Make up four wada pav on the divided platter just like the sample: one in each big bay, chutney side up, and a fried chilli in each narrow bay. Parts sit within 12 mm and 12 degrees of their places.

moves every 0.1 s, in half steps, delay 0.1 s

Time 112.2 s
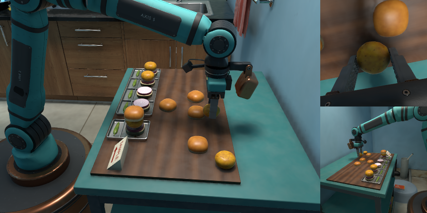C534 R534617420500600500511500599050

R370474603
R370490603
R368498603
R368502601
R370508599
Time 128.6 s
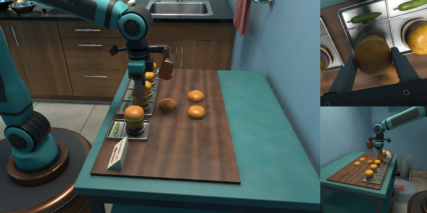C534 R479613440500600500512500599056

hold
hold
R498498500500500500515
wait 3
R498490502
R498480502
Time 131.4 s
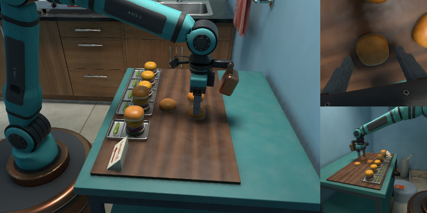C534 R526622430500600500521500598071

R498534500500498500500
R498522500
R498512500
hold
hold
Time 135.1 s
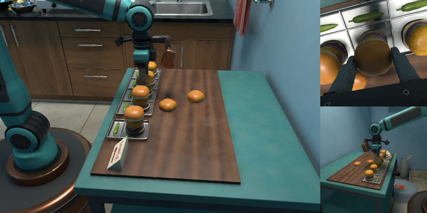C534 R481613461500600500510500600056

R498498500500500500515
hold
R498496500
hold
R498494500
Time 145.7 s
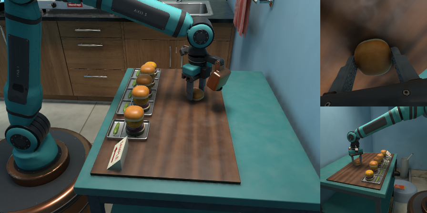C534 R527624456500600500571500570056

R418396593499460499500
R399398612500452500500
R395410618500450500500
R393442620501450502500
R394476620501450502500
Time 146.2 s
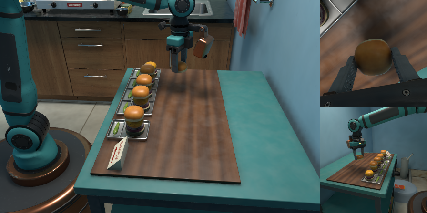C534 R511604475501600500550500587056

R394512621501450502500
R397538615501450502500
R414550595501458502500
R436552570502470502500
R464544540502484500500
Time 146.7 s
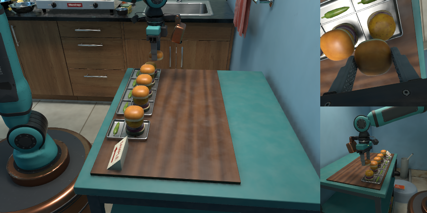C534 R490606500500600499516501599056

R482536518502492500500
R494522505
R498512500
hold
hold
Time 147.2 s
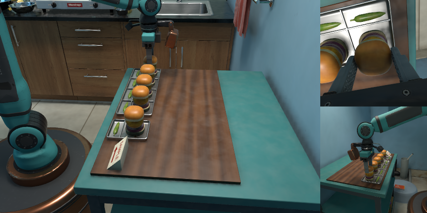C534 R486613505500600500508500600056

hold
R498498500500500500515
hold
hold
hold
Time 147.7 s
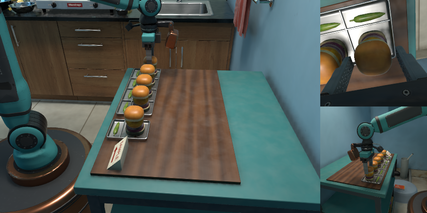C534 R486613505500600500508500600071

R498494498
R498484498
R496470496
R487448489
R476426474
R452404448
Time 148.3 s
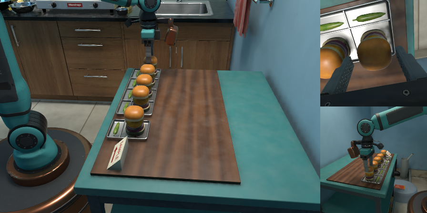C534 R485608504500600500508500600071

R432392425500500500539
R426388419
R434392429
R456404453
R476420476
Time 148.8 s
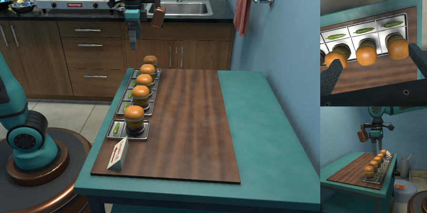C534 R472586490500600500508500600110

R491448491
hold
hold
hold
hold
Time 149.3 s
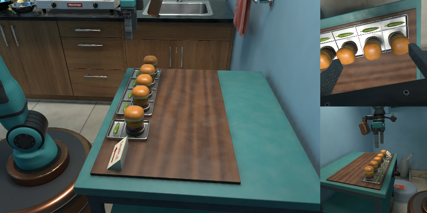C534 R470578488500600500508500600110

hold
hold
hold
hold
hold
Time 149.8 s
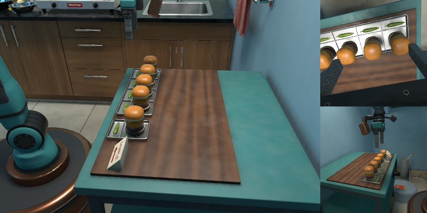C534 R470578488500600500508500600110

hold
hold
hold
hold
hold
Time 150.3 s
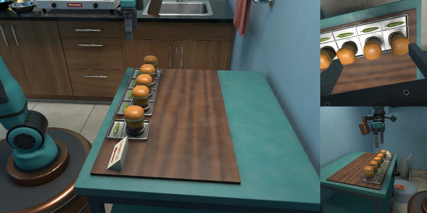C534 R470578488500600500508500600110

done
